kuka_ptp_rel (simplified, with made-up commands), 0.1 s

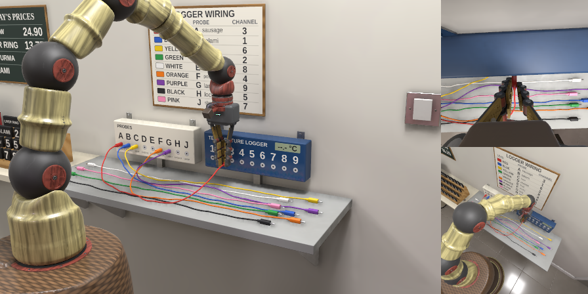R joints 14 13 26 86 1 54 -13, 609 -137 95, 1 0 -100, -2 -100 0, 11. Torso joints 146. Base. Camera -637 -837 549, 83 48 -28, 49 -87 -3

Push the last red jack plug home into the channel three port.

PTP_REL {A1 -0.08, A2 0.44, A3 -0.16, A4 -0.49, A5 -0.01, A6 0.22, A7 0.08}
GRIP(0.0)
